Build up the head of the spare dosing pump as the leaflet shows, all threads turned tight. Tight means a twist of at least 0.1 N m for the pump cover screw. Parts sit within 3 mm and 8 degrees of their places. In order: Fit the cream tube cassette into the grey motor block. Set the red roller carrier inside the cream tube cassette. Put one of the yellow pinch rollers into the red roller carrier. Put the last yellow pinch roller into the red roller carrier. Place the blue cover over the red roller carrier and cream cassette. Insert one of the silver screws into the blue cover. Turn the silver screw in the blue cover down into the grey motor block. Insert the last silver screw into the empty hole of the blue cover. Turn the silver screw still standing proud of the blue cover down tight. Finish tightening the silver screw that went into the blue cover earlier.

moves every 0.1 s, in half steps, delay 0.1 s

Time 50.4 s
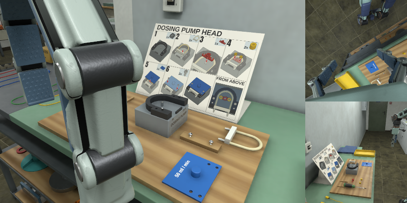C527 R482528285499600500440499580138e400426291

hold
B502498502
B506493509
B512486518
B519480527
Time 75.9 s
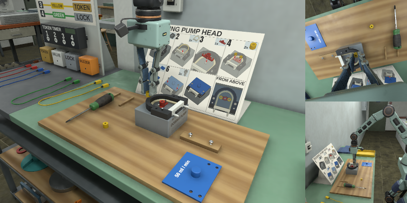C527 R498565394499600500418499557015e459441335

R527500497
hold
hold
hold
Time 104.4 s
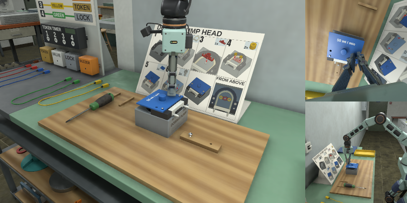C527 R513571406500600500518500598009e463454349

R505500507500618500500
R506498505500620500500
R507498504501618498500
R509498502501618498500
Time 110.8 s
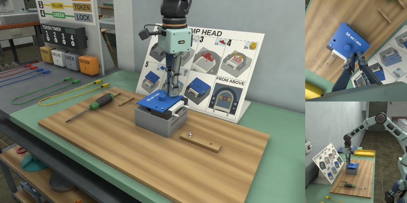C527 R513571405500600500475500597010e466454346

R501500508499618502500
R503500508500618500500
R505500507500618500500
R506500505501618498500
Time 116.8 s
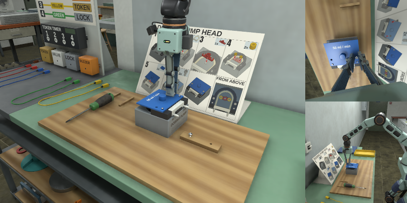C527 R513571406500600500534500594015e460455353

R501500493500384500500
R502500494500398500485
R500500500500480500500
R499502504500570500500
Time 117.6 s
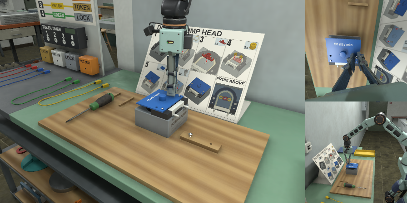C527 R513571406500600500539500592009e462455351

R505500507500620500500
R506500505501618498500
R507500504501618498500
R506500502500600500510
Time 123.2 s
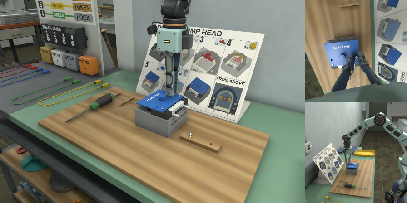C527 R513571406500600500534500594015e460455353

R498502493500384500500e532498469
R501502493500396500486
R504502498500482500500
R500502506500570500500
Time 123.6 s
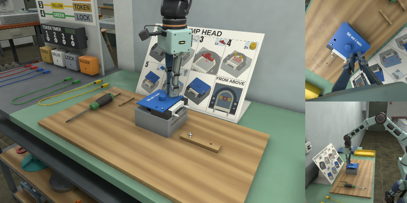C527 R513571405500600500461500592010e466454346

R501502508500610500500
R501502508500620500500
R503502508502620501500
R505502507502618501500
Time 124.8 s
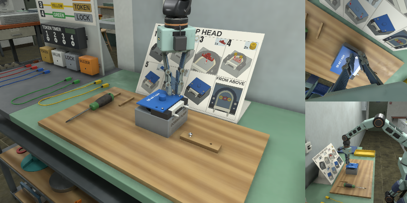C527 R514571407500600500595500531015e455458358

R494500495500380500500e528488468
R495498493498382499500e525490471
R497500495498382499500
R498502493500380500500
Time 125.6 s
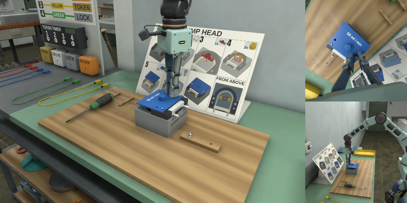C527 R513571405500600500462500592013e466454346

R501502508500610500500
R501502508500620500500
R503502508502620501500
R505502507502618501500
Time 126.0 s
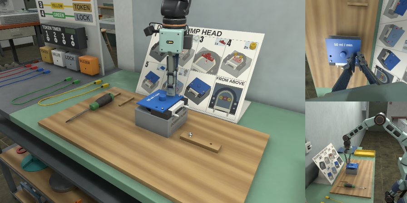C527 R513571406500600500540501592009e462455351

R506502505501618498500
R507502504501618498500
R507502504500616500500
R507502501500604500510
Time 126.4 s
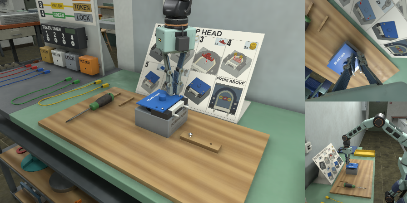C527 R514571407500600500596500527009e457457357

R502500501498520499506
R496498499498430499500
R494498498500390500500
R494498498500382500500e525484469
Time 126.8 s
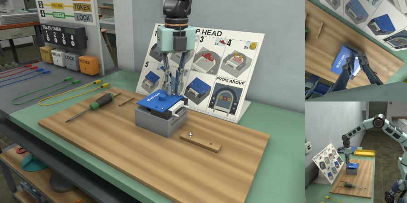C527 R514571407500600500595500531015e455458358

R493500496500384500500
R495500493500384500500
R497500492500382500500
R498502493500386500500
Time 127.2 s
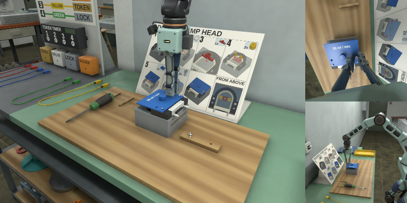C527 R513571406500600500536500593015e461455352

R500504494500384500500
R502502494500392500500
R502502494500432500500
R501502498500478500500
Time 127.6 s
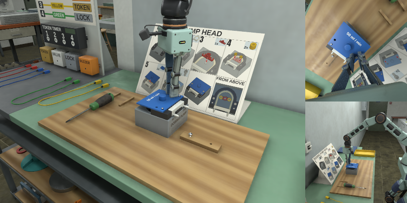C527 R513571405500600500458500591015e466454347

hold
hold
R499502504500550500485
R499502507500598500500
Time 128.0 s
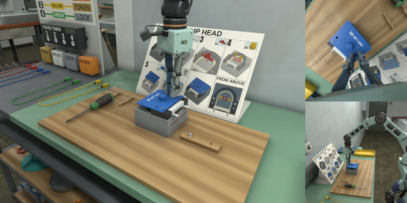C527 R513571405500600500458500591015e467454346

R498502509500614500500
R501502508501618498500
R502502507501618498500
R505502507502618501500
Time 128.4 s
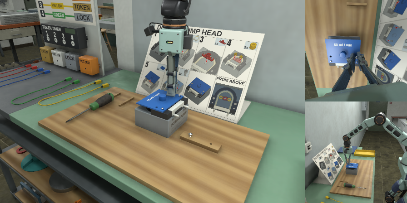C527 R513571406500600500542500591009e461455352

R506502505502614501500e486510519
R506502505500616500500e483510520
R507502504501616498500
R507502501501600498510
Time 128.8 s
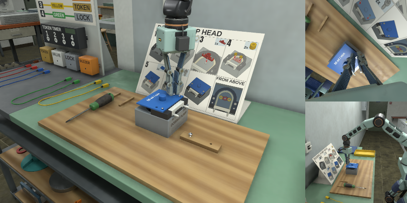C527 R514571407499600500597501526009e457457357

R502500501500518500506
R497498500498430499500
R494498498500390497500
R493498496500380500500
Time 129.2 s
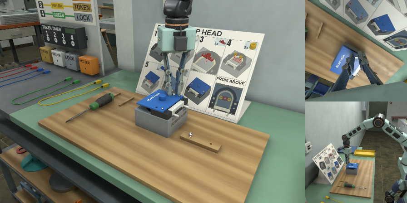C527 R514571408500600500595500532015e456458358

R494500495500382500500
R497500495500382500500
R495500493498380499500
R499502492498382499500
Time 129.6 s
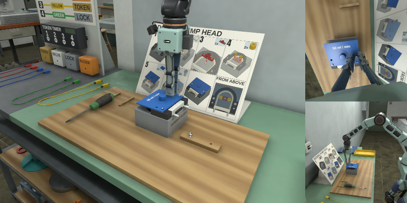C527 R513571406500600500534500594015e461455352

R499504492500384500500
R501502493500400500485
R501502498500484500500
R500502506502570501500
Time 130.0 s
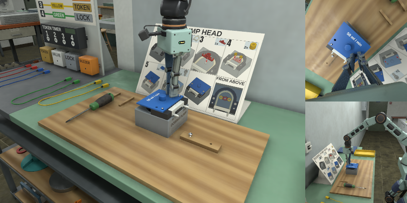C527 R513571405500600500461500592010e465454347

R501502508502610501500
R502502510500620500500e481508525
R503502508500618500500
R505502507502620501500
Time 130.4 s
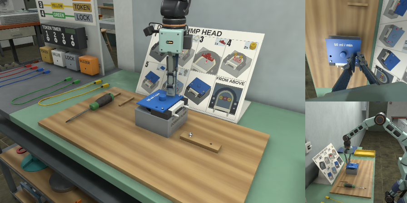C527 R513571406500600500540500592009e462455351

R506502505500618500500
R507502504500616500500
R509502502500616500500
R507502501500602500510
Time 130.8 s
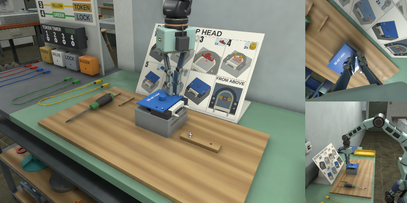C527 R514571408499600500596501527009e457457357

R503500500500520497506
R496498499500430497500
R493498496498388499500
R493498496500380500500
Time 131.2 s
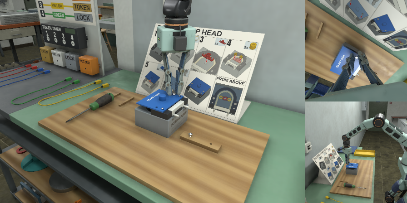C527 R514571408500600500595500532015e456457358

R493500496500382500500
R495500493500384500500
R498500493498380499500
R499502492498380499500
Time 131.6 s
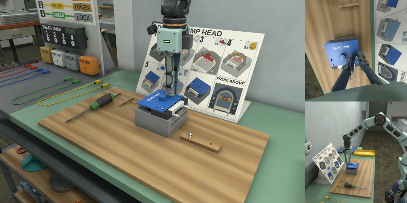C527 R513571406500600500535500594015e460455353

R499504492500382500500
R501502493500398500485
R501502498500480500500
R500502506499570502500e491506513
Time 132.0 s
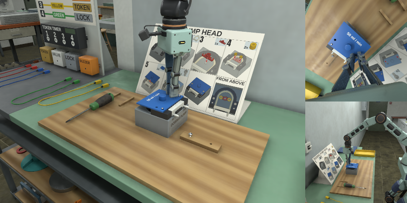C527 R513571405500600500461500592010e465454347

R501502508499612502500
R501502508502618501500
R503502508501620498500
R505502507500620500500
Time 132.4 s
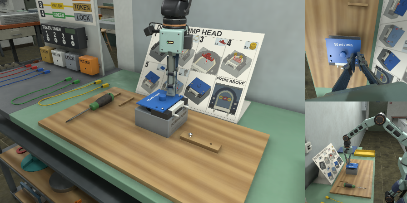C527 R513571406500600500539500592009e462455351

R506502505500620500500
R507502504500618500500
R509502502501616498500
R507502501501600498510
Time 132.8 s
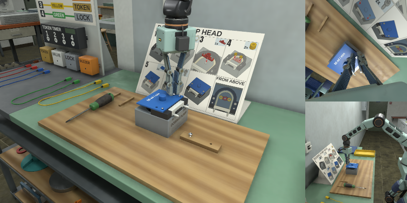C527 R514571408499600500596501527009e457457357

R502500501498522499506
R496498499498432499500
R494498498500390500500
R494498495500382500500
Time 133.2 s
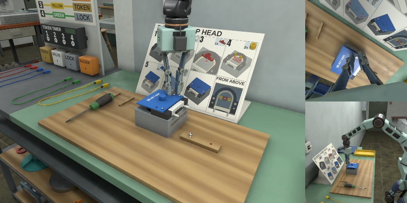C527 R514571407500600500595500531015e456458358

R494500495500384500500
R494500495501384498500
R497500495501384498500
R498502493498384499500
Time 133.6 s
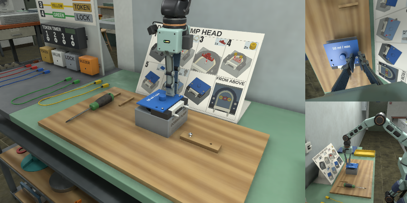C527 R513571406500600500536500593015e460455353

R501504493498384499500e531498471
R501502493500392500500
R502502494499434502500
R501502498499476502500
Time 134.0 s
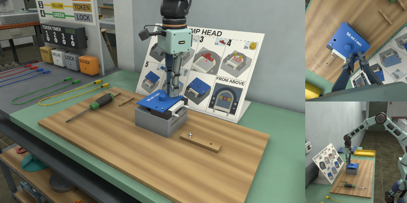C527 R513571405500600500458500591015e466454347

hold
hold
R500486500
R500468500501500498509
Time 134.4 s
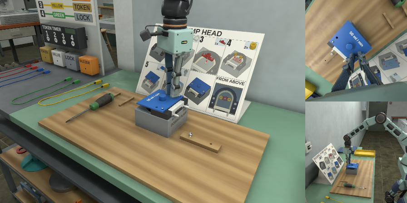C527 R513571405500600500454500589015e467454346

R502458494501496498500
R503460484500494500500
R507468477499492502500
R509474468499488502500
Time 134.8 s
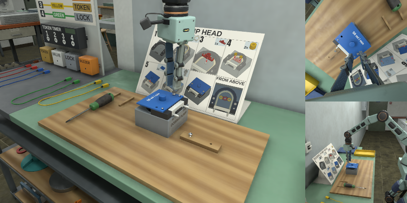C527 R514562403500600500451500587024e465450343

R514484459500486500500
R518490449500484500500
R521494436500480500500
R522500432500478500500
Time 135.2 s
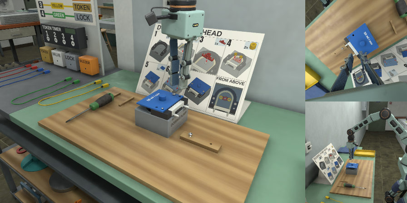C527 R517559393500600500441500581024e465446337

R520504438500480500500
R516510448497484500500
R513516461498486499500
R510526467500488500500
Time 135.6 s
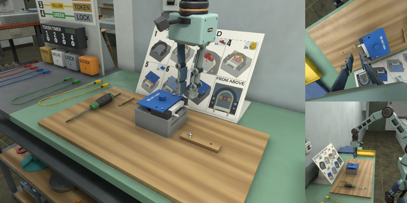C527 R521560380500600500430500571024e466443329

R508532475500488500500
R506542481499486502500
R504550490500484500500
R502558494498484499500
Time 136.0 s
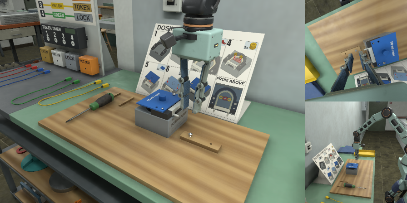C527 R523568375500600500423499564024e470445328

R501558498498486499500
R500550500500492500500
R500526500
R501508498
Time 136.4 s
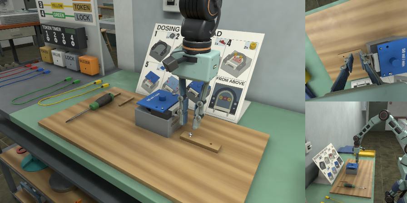C527 R523580375500600500418500557024e475450330

R500500500
hold
R500502500
R500518500
R502536501
R502538501
